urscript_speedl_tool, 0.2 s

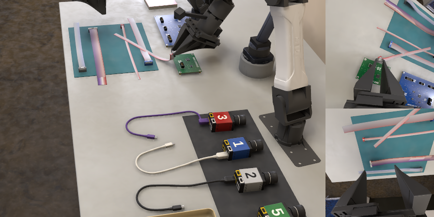R -165 696 1378, 3 100 0, 31 -1 -95, 75. L 66 746 1216, -51 85 -9, -40 -15 90, 16. Camera 811, 2 62 78, 100 -4 0

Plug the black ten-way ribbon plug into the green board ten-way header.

speedl(in_tool([0.000, 0.000, 0.000, 0.00, 0.00, 0.00]), a=5) # right
rq_move(0) # right
speedl(in_tool([-0.033, -0.019, -0.005, 0.03, 0.21, 0.54]), a=5) # left
rq_move(233) # left
